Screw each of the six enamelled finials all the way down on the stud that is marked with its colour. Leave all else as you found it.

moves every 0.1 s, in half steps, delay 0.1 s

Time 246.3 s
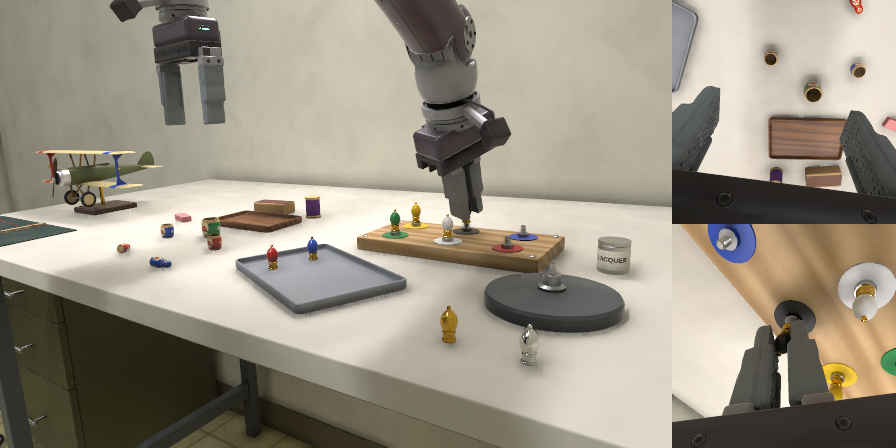C513 R543537424521593530410531468013e494459352 L451504436499600499430500571094e415406392

R500500500527612538500
R500500500527610538500
R500500500527610538500
R500500500526612539500
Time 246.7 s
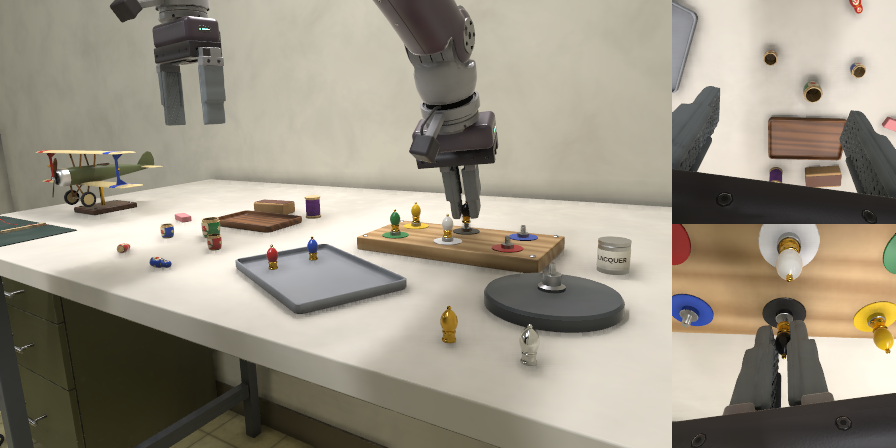C513 R543537424521593531419499559012e494459352 L451504436499600499430500571094e415406392

R500498500526612539500
R500498500527610538500
R500498500530610538500
R500498500530612538500
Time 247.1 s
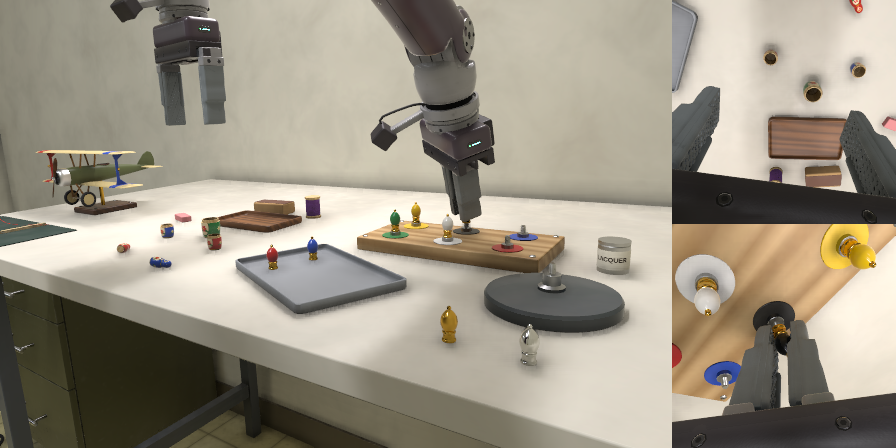C513 R543537424521593529482474595013e494460352 L451504436499600499430500571094e415406392

R499500499527612538500
R500500500527612538500
R500500500528610537500
R500500500528610537500
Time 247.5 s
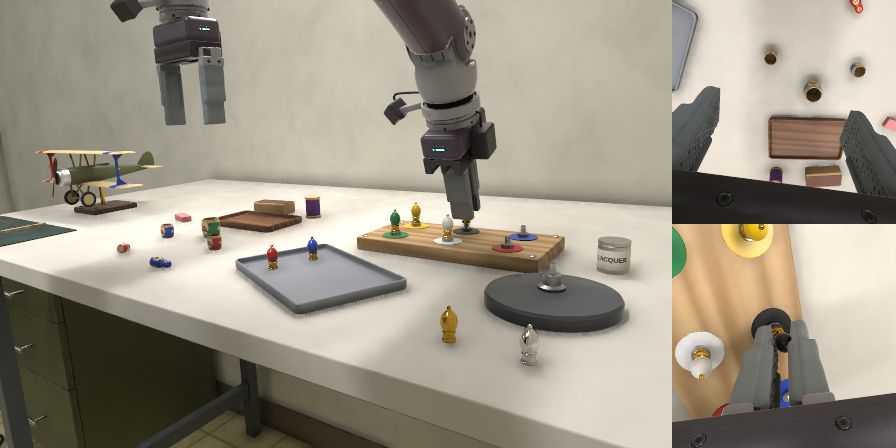C513 R543537424520593530564464568013e494460352 L451504436499600499430500571094e415406392

R500502500528612537500
R500502500526612537500
R499502499523602534500
R499500499514560520500
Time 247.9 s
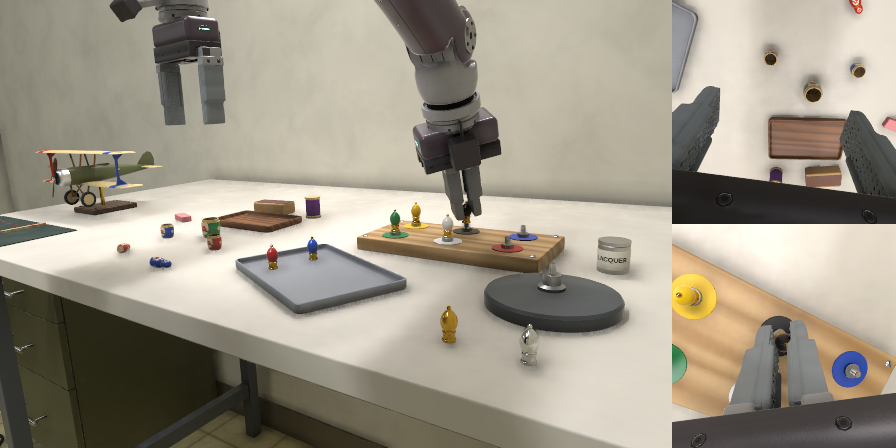C513 R543537424521593531598482489012e494459352 L451504436499600499430500571094e415406392

R499500499503508503512
R499500499490452484500
R499498499480410469500
R500496497476392462500
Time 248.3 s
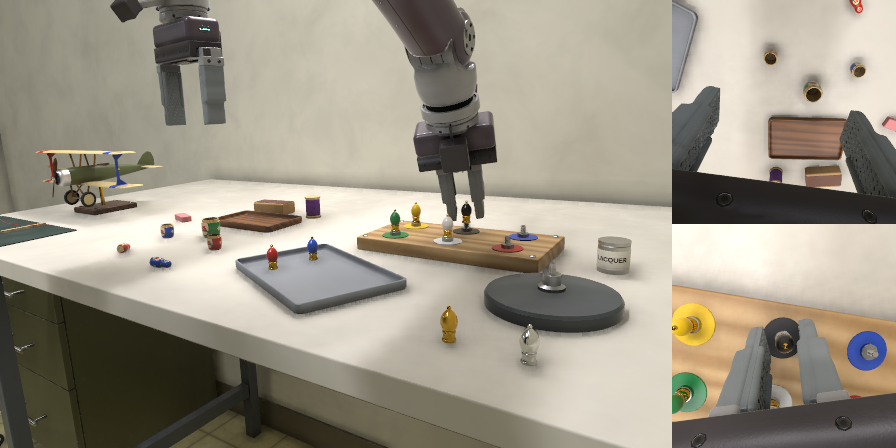C513 R543538424521593531596485478024e494459352 L451504436499600499430500571094e415406392

R499496496476388462500
R499498496474388463500
R499498499474390461500
R499498499474388461500
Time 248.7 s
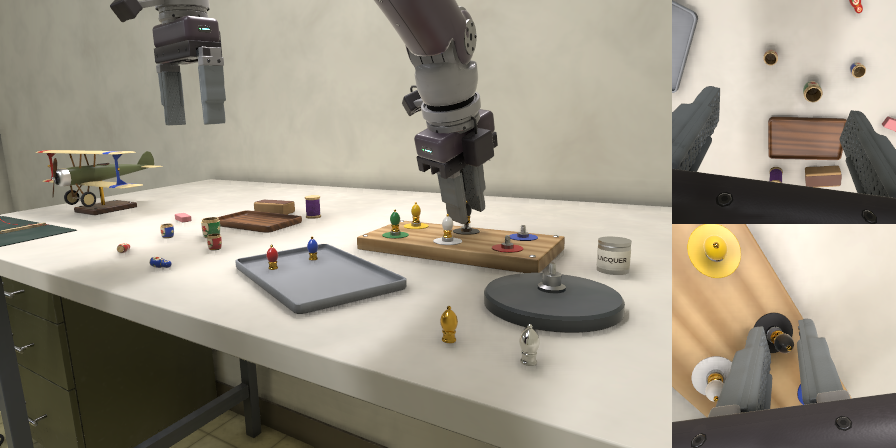C513 R543537424521593531566463566024e494459352 L451504436499600499430500571094e415406392

R497496497474388461500
R499498496476390462500
R499498496476390462500
R499498496473390462500
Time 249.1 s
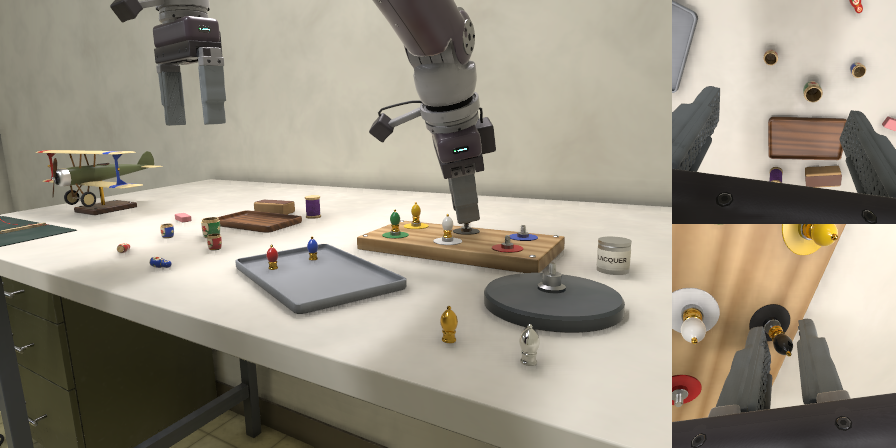C513 R543537424521593531484472595024e494458352 L451504436499600499430500571094e415406392

R499498499473390462500
R499498499474388461500
R499498496476388462500
R499496496476390462500
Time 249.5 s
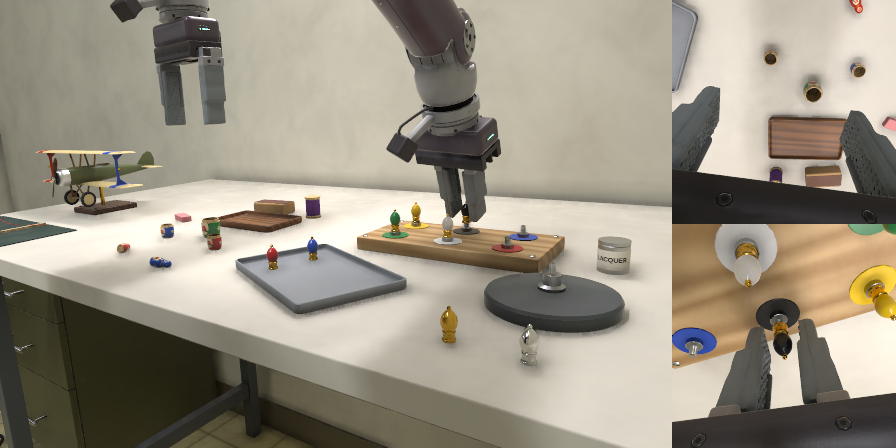C513 R543537424521593531420498560024e494459352 L451504436499600499430500571094e415406392

R500498497474390461500
R499498499474388461500
R497498497474388461500
R499498496474390461500
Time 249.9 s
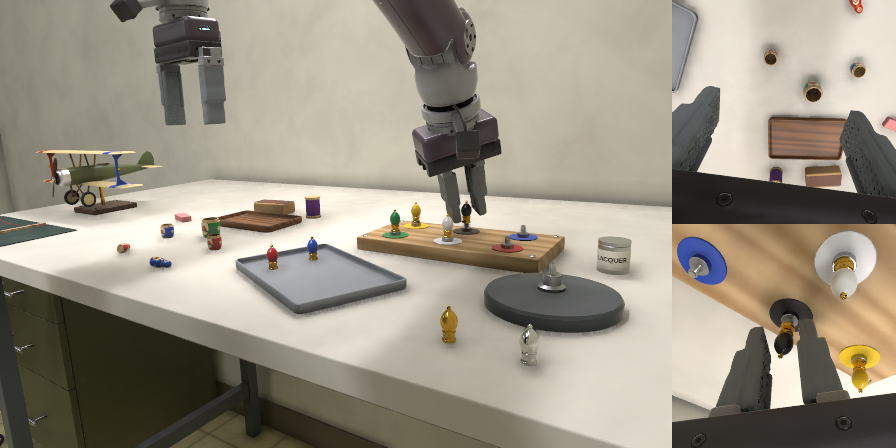C513 R543537424521593531406528480024e494459352 L451504436499600499430500571094e415406392

R500498497476390462500
R500498497476390462500
R500496497474390461500
R497496497474388461500
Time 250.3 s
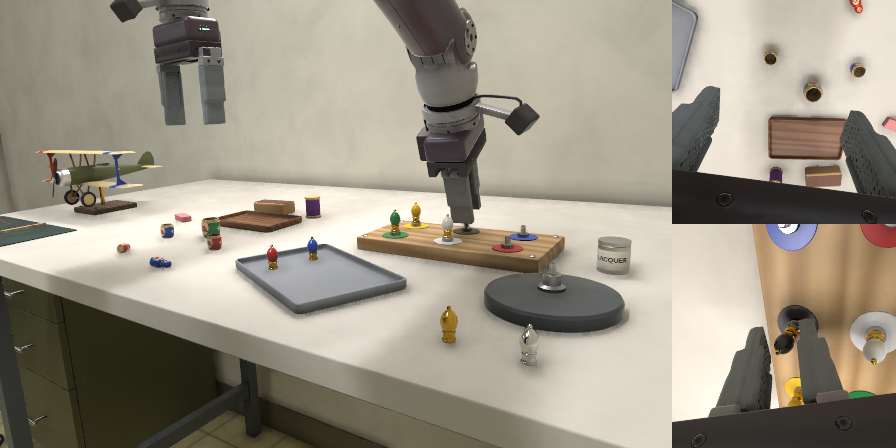C513 R543537424521593531462537415024e494459352 L451504436499600499430500571094e415406392

R497498497476388462500
R500498497476390462500
R500498497477398463500
R499498499486434477500
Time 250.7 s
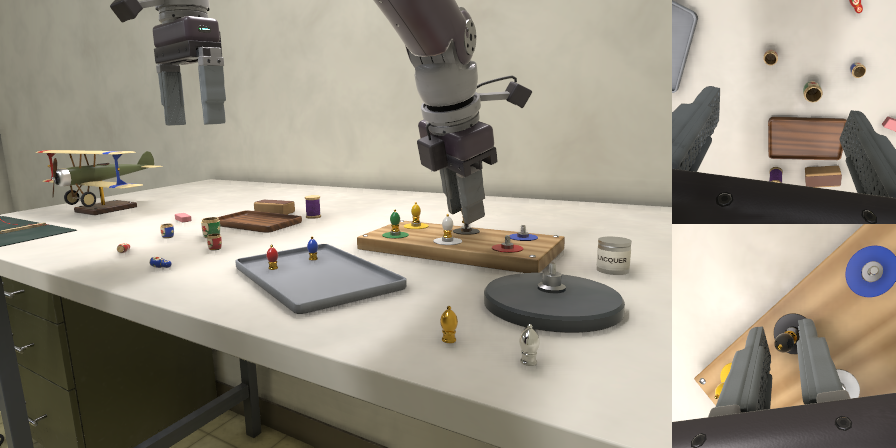C513 R543537424521593531547518414024e494459352 L451504436499600499430500571094e415406392

R497498497494476492500
hold
hold
R500498497501504501476
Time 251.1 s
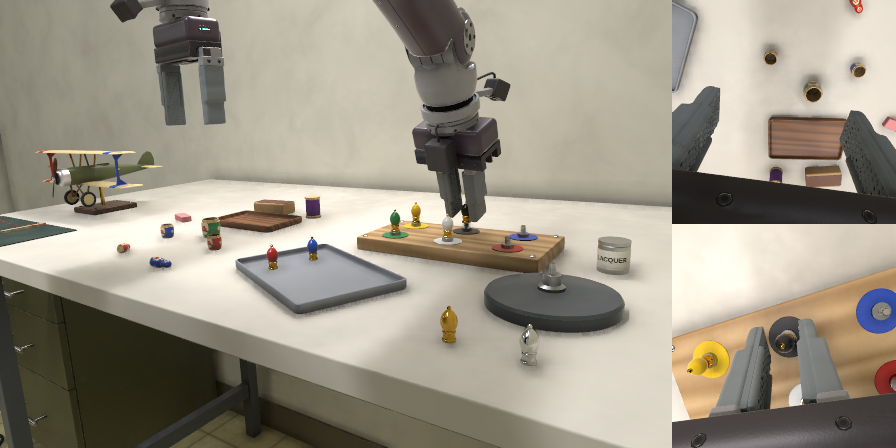C513 R543537424521593531572507431024e494459352 L451504436499600499430500571094e415406392

R500498497506516506500
R500498497513552518500
R499496499520590531500
R497498497524608538500
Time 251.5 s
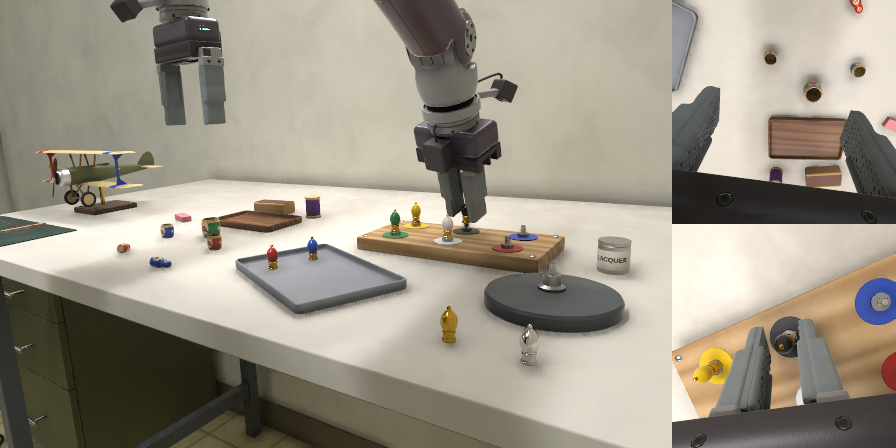C513 R543537424521593531557514419024e494459352 L451504436499600499430500571094e415406392

R497498497527610538500
R497498497527610538500
R499498499526612539500
R497500500526612539500
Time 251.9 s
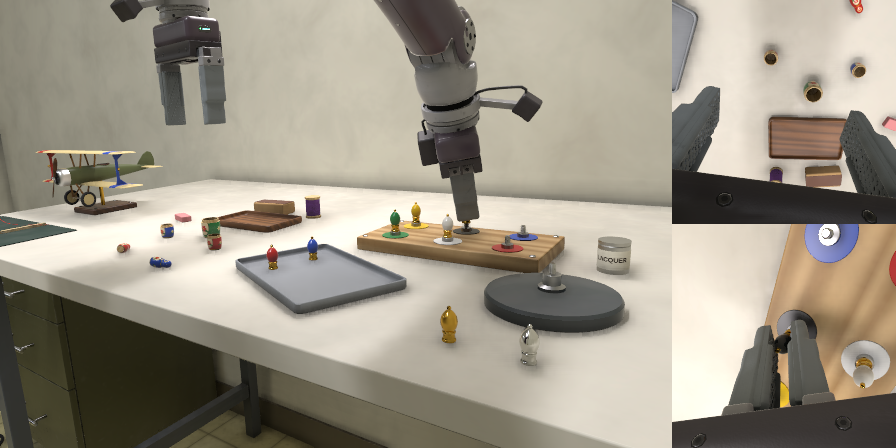C513 R543537424521593531476536410013e494458352 L451504436499600499430500571094e415406392

R497500500527612538500
R497500500528610537500
R499500501528610537500
R500500500527612538500
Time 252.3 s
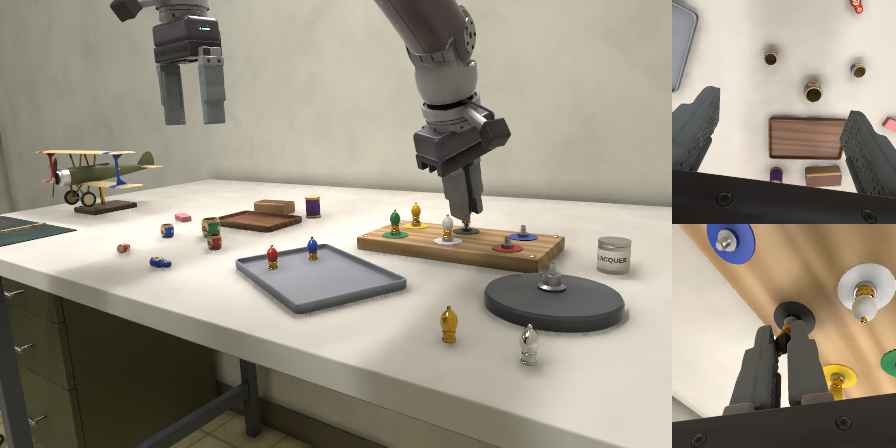C513 R543537424521593530411531468012e494459352 L451504436499600499430500571094e415406392

R500500500526612539500
R500500500527610538500
R499500499527610538500
R499498499527610538500
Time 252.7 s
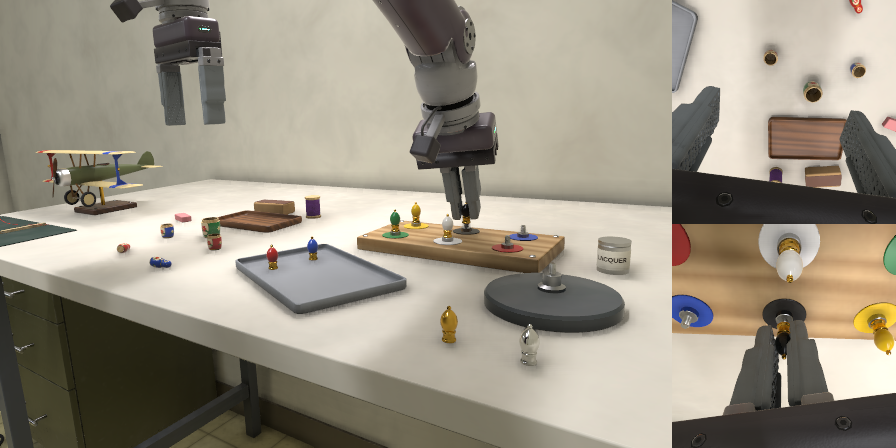C513 R543537424521593531419499559012e494459352 L451504436499600499430500571094e415406392

R499498499526612539500
R499498499526612539500
R499498499528610539500
R499498499530612538500
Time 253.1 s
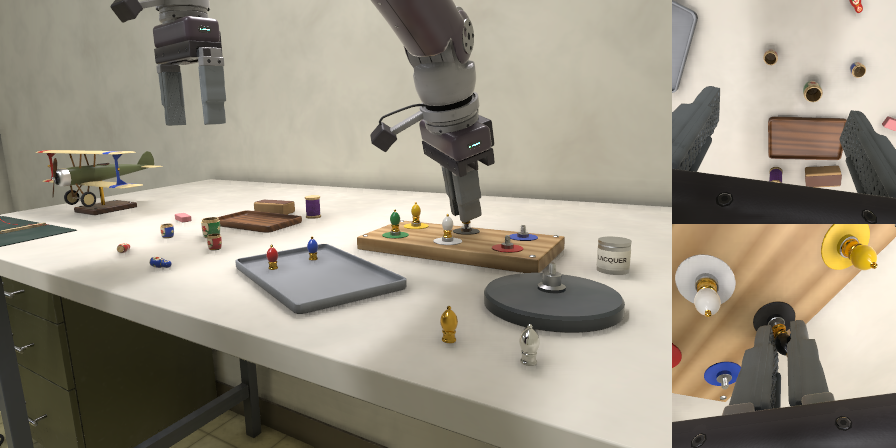C513 R543537424521593529493472596013e494459352 L451504436499600499430500571094e415406392

R499500499530612538500
R500500500528610537500
R500500500527610538500
R499500499527612538500
